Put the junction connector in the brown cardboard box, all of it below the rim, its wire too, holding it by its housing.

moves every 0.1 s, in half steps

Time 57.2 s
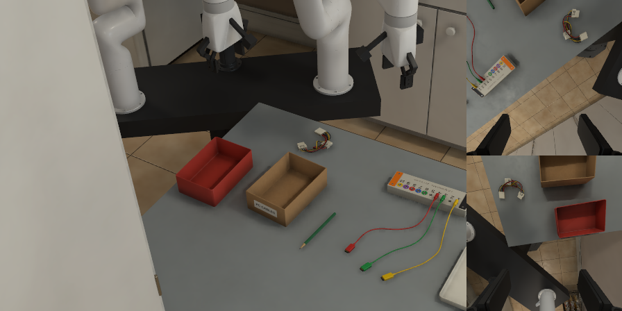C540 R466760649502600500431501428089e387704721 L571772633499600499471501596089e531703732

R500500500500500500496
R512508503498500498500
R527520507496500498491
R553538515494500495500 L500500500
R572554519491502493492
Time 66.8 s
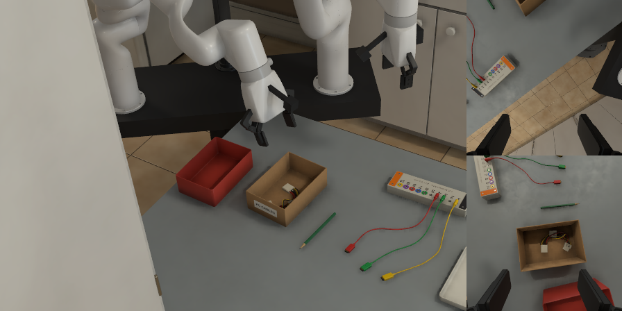C540 R495787603525593473427500432089e404719694 L571772633499600499471501596089e531703732

hold
hold
hold
hold
hold
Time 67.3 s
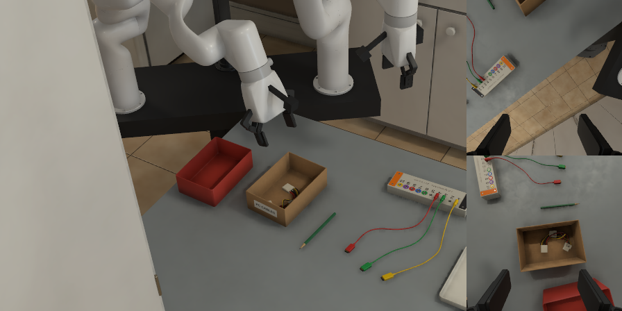C540 R495787603525593473427500432089e404719693 L571772633499600499471501596089e531703732

hold
hold
hold
hold
hold
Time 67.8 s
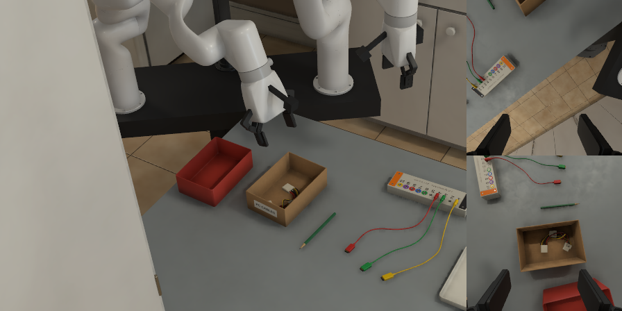C540 R495787603525593473427500432089e404719693 L571772633499600499471501596089e531703732

done
